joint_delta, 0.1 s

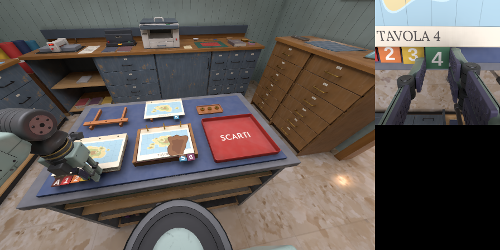R joints -113 102 75 123 72 96 -12, 475 292 918, 0 -1 -100, 0 -100 1, 29. Torso joints 618. Base. Camera 236 -13 1350, 70 -11 -71, -16 -99 0

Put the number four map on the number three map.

R498493509508512491497491
